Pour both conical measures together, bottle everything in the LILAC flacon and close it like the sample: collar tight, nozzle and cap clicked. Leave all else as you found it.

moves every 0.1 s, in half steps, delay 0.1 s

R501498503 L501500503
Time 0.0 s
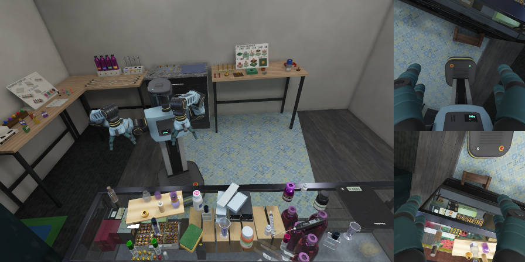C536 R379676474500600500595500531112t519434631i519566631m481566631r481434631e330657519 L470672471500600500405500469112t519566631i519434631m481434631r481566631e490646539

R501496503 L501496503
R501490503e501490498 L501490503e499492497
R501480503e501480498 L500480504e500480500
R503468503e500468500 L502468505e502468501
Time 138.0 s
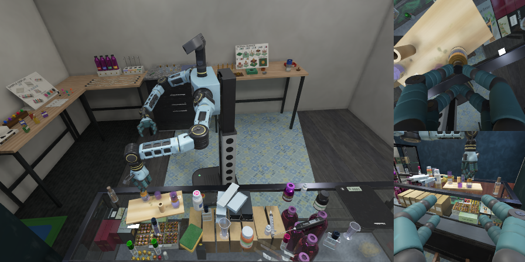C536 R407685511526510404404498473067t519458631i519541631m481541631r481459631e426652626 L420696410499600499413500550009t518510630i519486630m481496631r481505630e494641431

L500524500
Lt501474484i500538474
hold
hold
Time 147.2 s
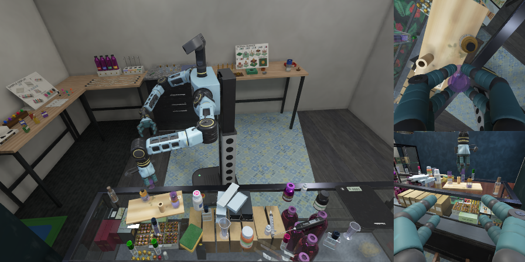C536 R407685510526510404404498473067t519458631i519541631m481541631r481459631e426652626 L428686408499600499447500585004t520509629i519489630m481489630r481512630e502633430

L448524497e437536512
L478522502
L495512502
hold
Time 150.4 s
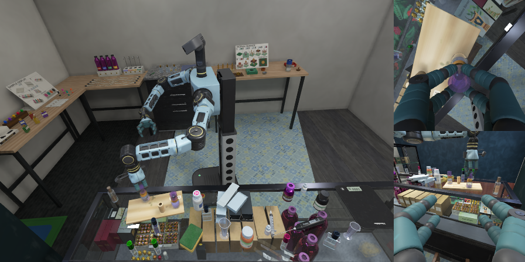C536 R407685510526510404404498473067t519458631i519541631m481541631r481459631e426652626 L418694406500600500447500585004t519510630i519490630m481489630r481511630e490642432

L501512503i502528483m502527484r502471482
L501510503i502528483m502527484r502471482
L501510503i502528483m502527484r502471482
L502516501i502528483m502527484r502471482
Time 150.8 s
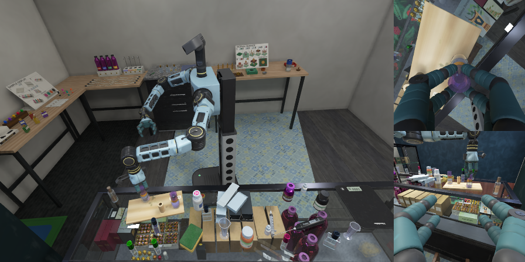C536 R407685510526510404404498473067t519458631i519541631m481541631r481459631e426652626 L418696406500600500447500585004t519510630i519490630m481489630r481511630e490642432

L502520501i502528483m502527483r502471482
L502524501i502528483m502527483r502471482
L502524501t499483491m500527484r500472484
hold
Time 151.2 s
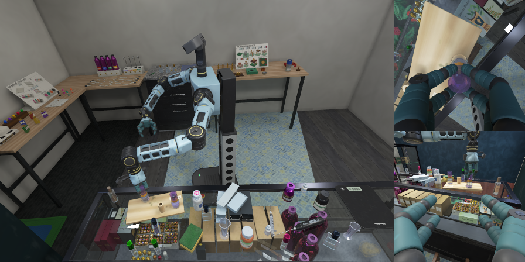C536 R407685511526510404404498473067t519458631i519541631m481541631r481459631e426652626 L418696406499600499447500585004t519510630i519490630m481490629r481511630e490642432

hold
hold
hold
hold
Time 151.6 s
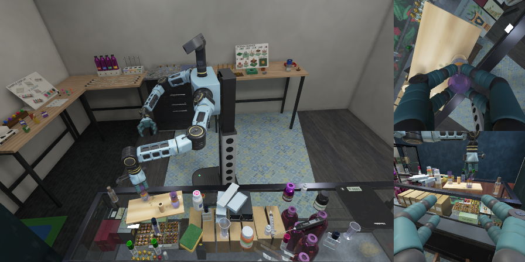C536 R407685511526510404404498473067t519458631i519541631m481541631r481459631e426652626 L418697406499600499447500585003t520509629i519490630m481490629r481511630e490642432

L502514501t499491496i500516493m500516493r500484493
L502506501t500499500i500502500m500501500r500498500
L502506501t500502500i500498500m500498500r500502500
Lt500503500i500497500m500497500r500503500
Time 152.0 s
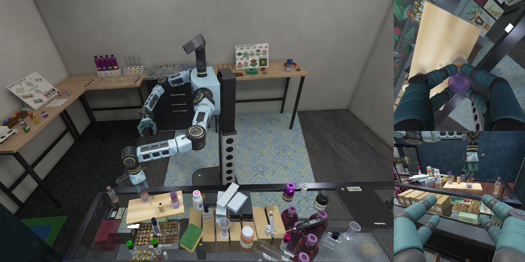C536 R407685511526510404404498473067t519458631i519541631m481541631r481459631e426652626 L418696406499600499447500585005t520510629i519489630m481489630r481512630e490642432

Lt499509500i500491500m500491500r500508500
R502498501 Lt499512501i500489500m500489501r500510500
L501504503t499512502i500488501m500488502r500511501
Lt499505501i500495500m500495501r500505500
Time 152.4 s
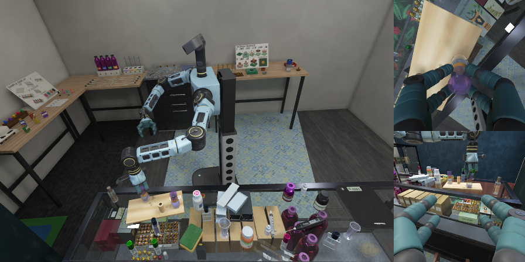C536 R407685510526511404404498473067t519458631i519541631m481541631r481459631e426652626 L418698406500600500447500585021t519518630i519481630m481481630r481519630e490643432

Li500499501r500501501
Lt500499500m500501500
Lr500499500
hold
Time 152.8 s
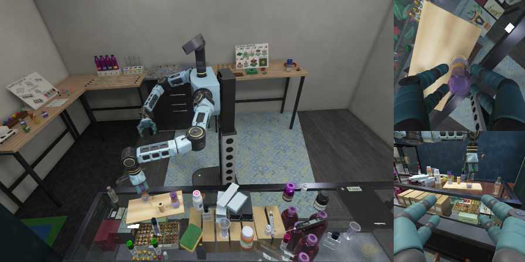C536 R407685510526510404404498473067t519458631i519541631m481541631r481459631e426652626 L418697406500600500447500585031t518524631i519476631m481476631r481524631e490642432

hold
hold
hold
hold
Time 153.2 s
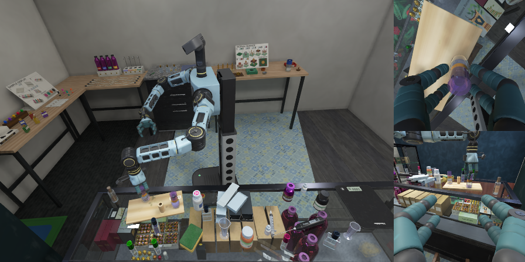C536 R407685510526510404404498473067t519458631i519541631m481541631r481459631e426652626 L417697406500600500447500585030t519523631i519477631m481477631r481523631e490642432

hold
hold
hold
hold
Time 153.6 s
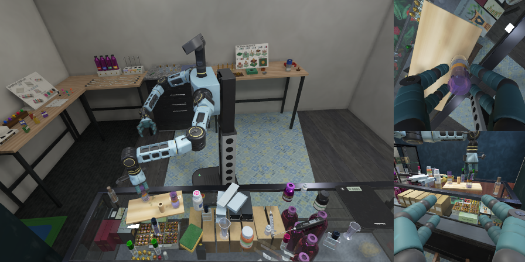C536 R407685510526510404404498473067t519458631i519541631m481541631r481459631e426652626 L417697406500600500447500585030t519523631i519477631m481477631r481523631e490642432

hold
hold
hold
hold
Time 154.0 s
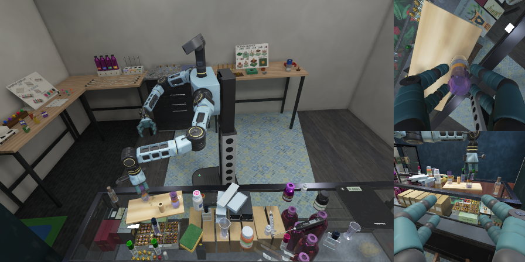C536 R407685510526510404404498473067t519458631i519541631m481541631r481459631e426652626 L417697406500600500447500585030t519523631i519477631m481477631r481523631e490642432

hold
hold
hold
hold
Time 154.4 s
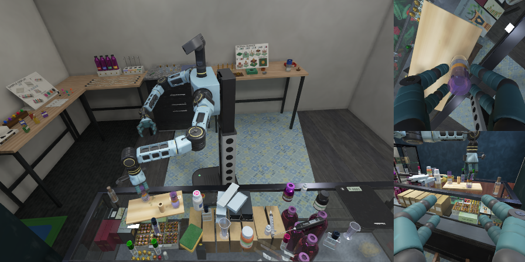C536 R407685510526510404404498473067t519458631i519541631m481541631r481459631e426652626 L417697406500600500447500585030t519523631i519477631m481477631r481523631e490642432

hold
hold
hold
hold
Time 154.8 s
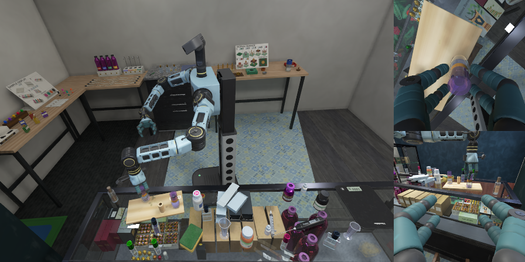C536 R407685510526510404404498473067t519458631i519541631m481541631r481459631e426652626 L417697406500600500447500585030t519523631i519477631m481477631r481523631e490642432

hold
hold
hold
hold
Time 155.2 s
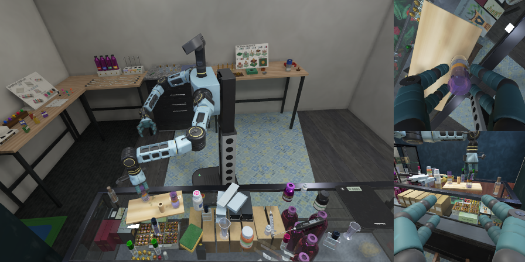C536 R407685510526510404404498473067t519458631i519541631m481541631r481459631e426652626 L417697406500600500447500585030t519523631i519477631m481477631r481523631e490642432

hold
hold
hold
hold
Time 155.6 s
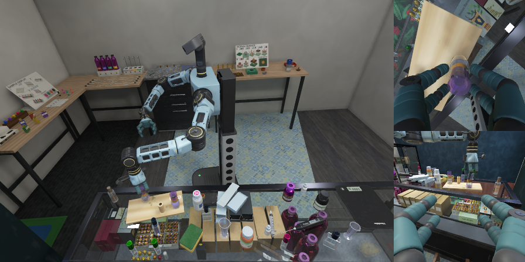C536 R407685510526510404404498473067t519458631i519541631m481541631r481459631e426652626 L417697406500600500447500585030t519523631i519477631m481477631r481523631e490642432

hold
hold
hold
hold
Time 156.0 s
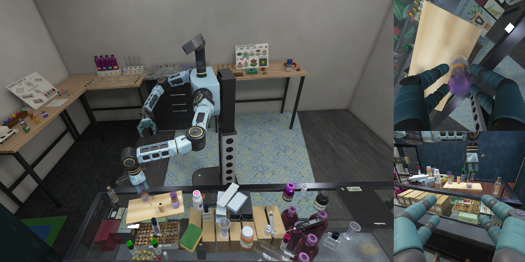C536 R407685510526510404404498473067t519458631i519541631m481541631r481459631e426652626 L417697406500600500447500585030t519523631i519477631m481477631r481523631e490642432

hold
hold
hold
hold
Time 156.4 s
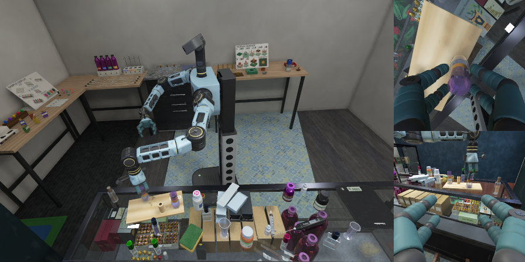C536 R407685510526510404404498473067t519458631i519541631m481541631r481459631e426652626 L417697406500600500447500585030t519523631i519477631m481477631r481523631e490642432

hold
hold
hold
hold
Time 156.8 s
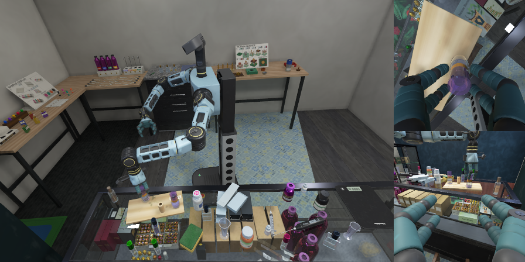C536 R407685510526510404404498473067t519458631i519541631m481541631r481459631e426652626 L417697406500600500447500585030t519523631i519477631m481477631r481523631e490642432

hold
L503484503t500505500i500495499m500495500r500505500
L503466503t500515500i500485499m500485500r500515500
L509444510497500501500i500486500
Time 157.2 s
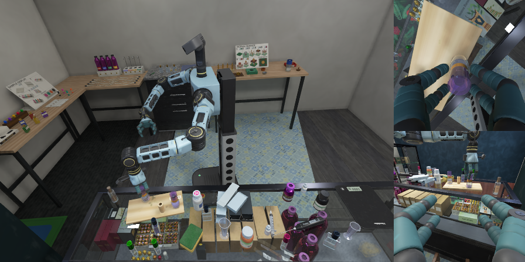C536 R407685510526510404404498473067t519458631i519541631m481541631r481459631e426652626 L417697406500600500447500585032t519524631i519476631m481476631r481524631e490642432

L517430517493500506500
L532426532484500513500
L548430547477500521500
L553442557479500522500
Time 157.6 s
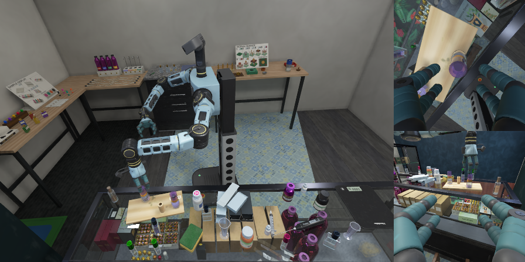C536 R407685510526510404404498473067t519458631i519541631m481541631r481459631e426652626 L419686408496600495447502585059t519538631i519463631m481463631r481537631e496637430

L551454557482500519500
L540468546489500511500
L528480533495500507500
L517490517
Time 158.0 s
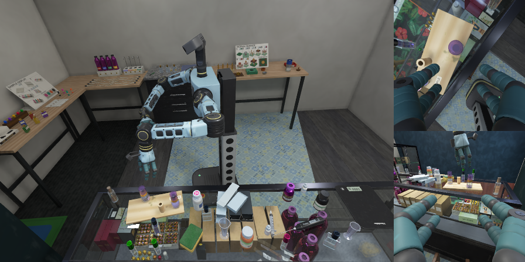C536 R407685510526510404404498473067t519458631i519541631m481541631r481459631e426652626 L428677417485597482446507584059t519538631i519462631m481462631r481538631e513624432

hold
hold
hold
hold
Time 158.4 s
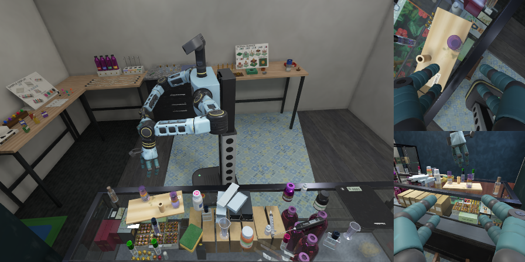C536 R407685510526510404404498473067t519458631i519541631m481541631r481459631e426652626 L429676419483597482446506584059t519538631i519462631m481462631r481538631e515622432

hold
hold
hold
hold
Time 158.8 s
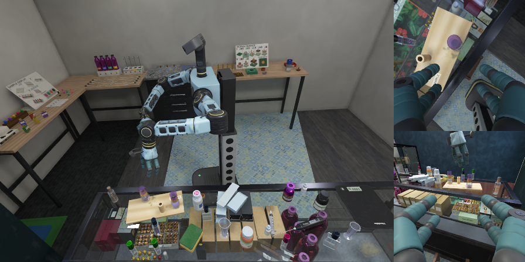C536 R407685510526510404404498473067t519458631i519541631m481541631r481459631e426652626 L430676419483597482446506584059t519538631i519462631m481462631r481538631e515622432

hold
hold
hold
hold
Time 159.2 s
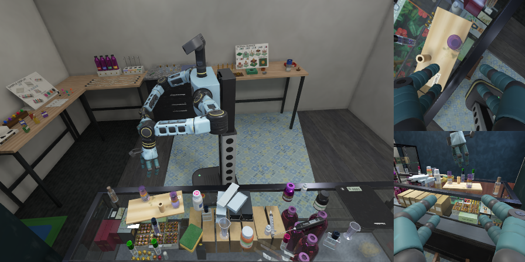C536 R407685510526510404404498473067t519458631i519541631m481541631r481459631e426652626 L430676419483597482446506584059t519538631i519462631m481462631r481538631e515622432

hold
hold
hold
hold
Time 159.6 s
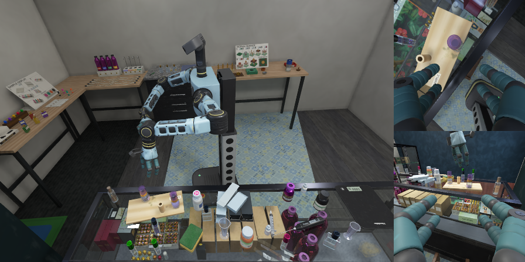C536 R407685510526510404404498473067t519458631i519541631m481541631r481459631e426652626 L430676419483597482446506584059t519538631i519462631m481462631r481538631e515622432

hold
hold
hold
hold
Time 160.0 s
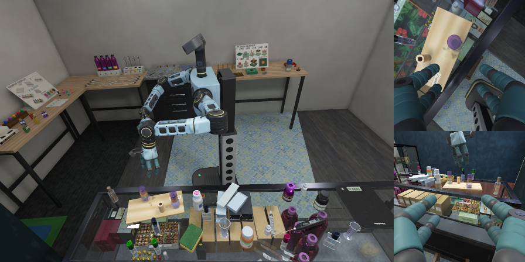C536 R407685510526510404404498473067t519458631i519541631m481541631r481459631e426652626 L430676419483597482446506584059t519538631i519462631m481462631r481538631e515622432

hold
hold
hold
hold
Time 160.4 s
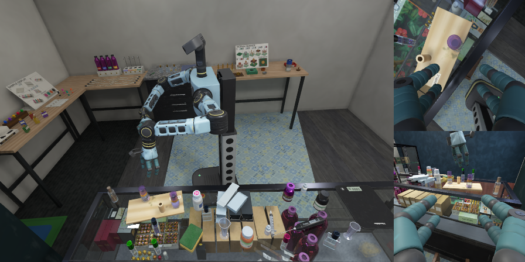C536 R407685510526510404404498473067t519458631i519541631m481541631r481459631e426652626 L430676419483597482446506584059t519538631i519462631m481462631r481538631e515622432

hold
hold
hold
hold
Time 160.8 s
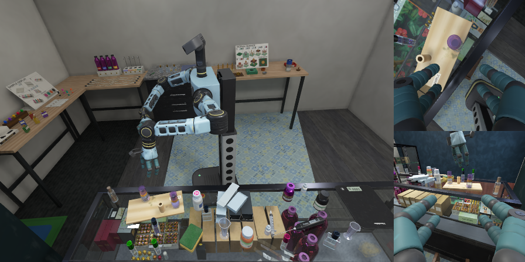C536 R407685510526510404404498473067t519458631i519541631m481541631r481459631e426652626 L430676419483597482446506584059t519538631i519462631m481462631r481538631e515622432

hold
hold
hold
hold
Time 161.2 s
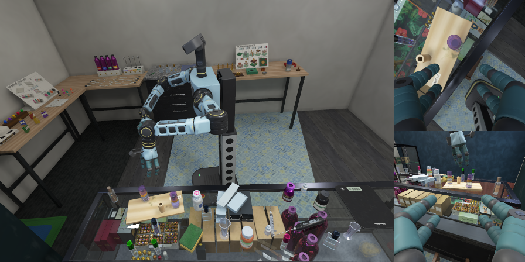C536 R407685510526510404404498473067t519458631i519541631m481541631r481459631e426652626 L430676419483597482446506584059t519538631i519462631m481462631r481538631e515622432

done
